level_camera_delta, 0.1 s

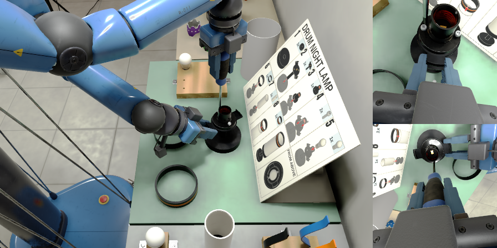R 62 497 562, 0 100 -2, -87 -1 -50, 30. L 28 673 514, 61 71 36, 50 0 -87, 28. Base. Camera 1554, -4 78 62, 100 5 0

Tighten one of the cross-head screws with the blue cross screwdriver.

R500499500500442500490 L500500500500500500472 B500500500
